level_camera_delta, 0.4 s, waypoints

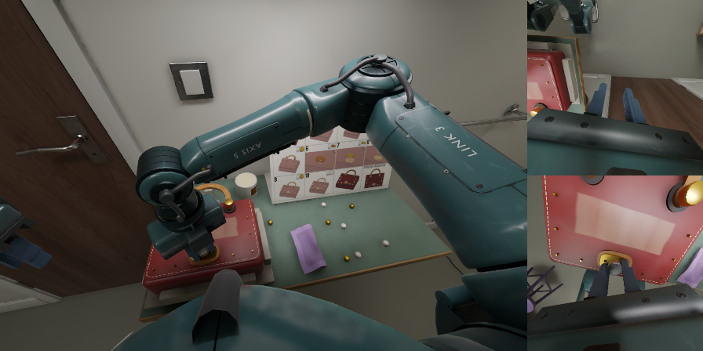R -126 371 173, 0 100 -1, 78 0 63, 23. L -393 311 129, -1 100 0, -100 -1 -1, 30. Base. Head -10 43. Camera 484, 0 68 73, 100 0 0

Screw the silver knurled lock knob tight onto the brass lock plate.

R498499501501605500477 L500501500500501499500 B500500500
